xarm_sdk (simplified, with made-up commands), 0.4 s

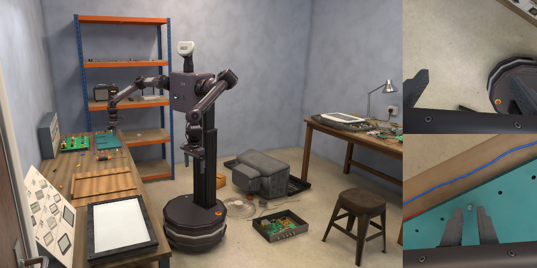R 291 -676 810, 0 0 -100, 69 72 0, 18. L 439 455 897, 0 0 -100, 0 -100 0, 110. Base. Camera 1427 1488 1525, -68 -67 -29, -70 71 0
right.set_servo_cartesian([291.0, -675.9, 810.0, 179.9, 0.2, 136.4])
right.set_gripper_position(141)
left.set_servo_cartesian([438.8, 455.4, 896.9, 180.0, 0.1, 0.0])
left.set_gripper_position(850)
base.move(0.0, 0.0, 0.0)

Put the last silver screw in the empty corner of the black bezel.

right.set_servo_cartesian([291.4, -676.1, 789.7, 179.9, 0.2, 136.4])
left.set_servo_cartesian([439.2, 455.0, 896.9, 180.0, 0.1, 0.0])
base.move(0.2, 0.2, 0.0)
